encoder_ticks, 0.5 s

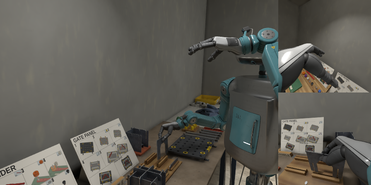R joints -16 28 6 130 7 -53 83, 434 -317 161, 57 45 -69, 65 -76 4, 0, tips 15 40 123, 20 52 125, 3 51 125. L joints 93 42 -28 121 60 -91 96, 459 150 671, 47 -73 -49, -88 -36 -30, 96, tips 15 12 123, 21 -106 124, 4 -106 125. Torso joints 381. Camera 915 992 686, -25 -95 -17, -97 25 1
1861,2364,2115,3530,2130,1441,2996,0,15,40,123,20,52,125,3,51,125,3106,2527,1726,3430,2732,1018,3145,96,15,12,123,21,-106,124,4,-106,125,381

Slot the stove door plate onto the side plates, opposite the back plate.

1894,2556,2266,3469,2393,1426,2971,0,21,70,107,20,31,114,5,41,119,3108,2527,1726,3429,2733,1017,3145,96,15,12,123,21,-106,124,4,-106,125,380
